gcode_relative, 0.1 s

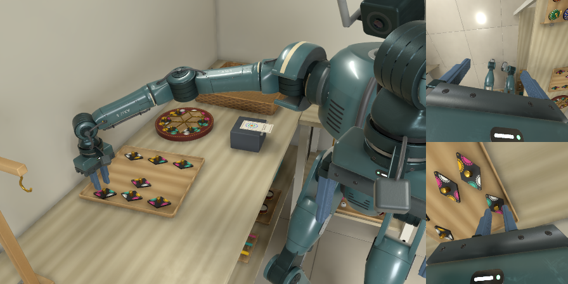R 479 -621 56, 0 -1 -100, 99 15 0, 24. L 516 152 426, 0 0 -100, 0 -100 0, 110. Base. Camera 832 208 749, -60 -57 -56, -67 74 -4

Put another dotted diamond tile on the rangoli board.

T1 G91 G1 X0.2 Y0.3 Z-0.9
